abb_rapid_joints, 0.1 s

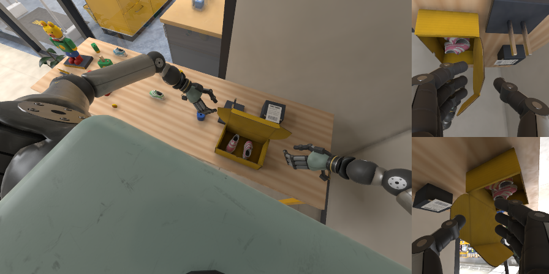R joints 37 65 -66 106 -35 2 -43, 489 -194 198, 27 63 -73, -92 40 1, 43, tips 0 -31 145, 23 29 147, 0 30 146, -23 29 147. L joints 32 56 -46 88 -54 16 -70, 533 217 216, 19 -75 -64, 98 16 11, 38, tips 0 29 145, 23 -27 146, 0 -27 146, -23 -27 147. Torso joints 905. Base. Camera 108 28 849, 37 20 -91, 47 -88 0
T_ROB_R: MoveAbsJ [36.7,64.7,-66.2,105.5,-35.4,2.3,-42.6], vmax, fine, tool0;
T_ROB_R: g_MoveTo 43.2;
T_ROB_R: Set_thumb [0.0,-31.3,144.7];
T_ROB_R: Set_index [23.0,29.0,146.9];
T_ROB_R: Set_middle [0.0,29.6,146.4];
T_ROB_R: Set_ring [-23.0,29.3,146.6];
T_ROB_L: MoveAbsJ [31.6,55.9,-46.1,87.6,-54.5,16.5,-69.8], vmax, fine, tool0;
T_ROB_L: g_MoveTo 38.2;
T_ROB_L: Set_thumb [0.0,29.0,144.9];
T_ROB_L: Set_index [23.0,-26.9,146.5];
T_ROB_L: Set_middle [0.0,-26.9,146.2];
T_ROB_L: Set_ring [-23.0,-26.5,146.6];
Set_torso [904.5];
Set_base [0.0,0.0,0.0];

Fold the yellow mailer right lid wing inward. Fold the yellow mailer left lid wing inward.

T_ROB_R: MoveAbsJ [44.8,58.5,-67.6,91.4,-44.6,16.3,-56.4], vmax, fine, tool0;
T_ROB_R: g_MoveTo 43.0;
T_ROB_R: Set_thumb [0.0,-31.0,144.7];
T_ROB_R: Set_index [23.0,28.9,147.0];
T_ROB_R: Set_middle [0.0,29.5,146.4];
T_ROB_R: Set_ring [-23.0,28.9,146.6];
T_ROB_L: MoveAbsJ [33.9,54.5,-47.1,85.3,-57.3,16.5,-68.9], vmax, fine, tool0;
T_ROB_L: Set_thumb [0.0,28.9,145.0];
T_ROB_L: Set_index [23.0,-26.8,146.4];
T_ROB_L: Set_middle [0.0,-27.0,146.1];
T_ROB_L: Set_ring [-23.0,-26.9,146.7];
Set_base [0.1,0.0,0.0];
